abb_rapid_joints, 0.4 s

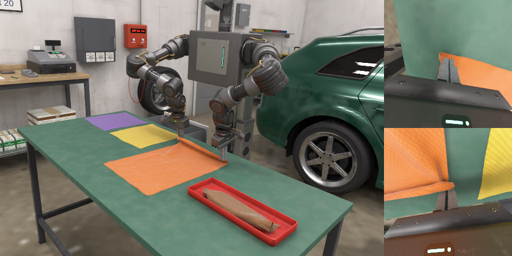R joints 77 0 -115 110 -67 -9 18, 293 -31 844, -21 0 -98, -1 -100 0, 3. L joints 82 42 -124 124 -58 -16 76, 314 277 845, -18 -5 -98, 98 -1 -18, 1. Torso joints 816. Base. Camera 1307 1061 1389, -67 -67 -31, -72 69 5
T_ROB_R: MoveAbsJ [76.6,0.4,-114.7,110.3,-67.1,-9.4,18.5], vmax, fine, tool0;
T_ROB_R: g_MoveTo 3.3;
T_ROB_L: MoveAbsJ [81.7,42.0,-124.3,124.0,-58.1,-15.8,76.0], vmax, fine, tool0;
T_ROB_L: g_MoveTo 1.2;
Set_torso [816.4];
Set_base [0.0,0.0,0.0];

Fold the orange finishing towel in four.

T_ROB_R: MoveAbsJ [74.1,1.2,-116.0,109.2,-66.1,-10.2,16.6], vmax, fine, tool0;
T_ROB_R: g_MoveTo 5.9;
T_ROB_L: MoveAbsJ [78.5,41.9,-124.9,124.1,-57.1,-17.8,75.8], vmax, fine, tool0;
T_ROB_L: g_MoveTo 0.0;
